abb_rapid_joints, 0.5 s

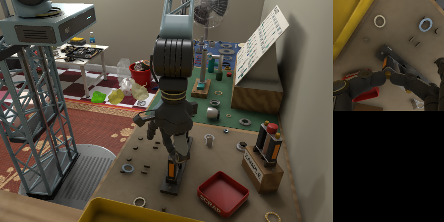R joints -6 74 -62 102 78 60 151, 590 -396 885, 0 0 -100, -48 88 0, 6, tips 0 -16 158, 30 102 173, 0 13 160, -30 97 176. Torso joints 620. Base. Camera 634 -916 1359, -10 84 -54, 99 12 0
MoveAbsJ [-5.5,73.9,-62.3,102.5,78.5,60.2,151.4], vmax, fine, tool0;
g_MoveTo 5.9;
Set_thumb [0.0,-16.5,157.9];
Set_index [30.3,101.9,173.5];
Set_middle [0.0,12.7,159.7];
Set_ring [-30.3,97.2,175.6];
Set_torso [620.5];
Set_base [0.0,0.0,0.0];

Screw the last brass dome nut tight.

MoveAbsJ [-3.4,70.6,-58.4,102.4,75.0,56.4,104.4], vmax, fine, tool0;
g_MoveTo 11.7;
Set_thumb [0.0,-18.2,157.9];
Set_index [30.3,114.1,165.5];
Set_middle [0.0,16.4,159.7];
Set_ring [-30.3,110.8,167.1];
Set_base [0.1,0.0,0.0];
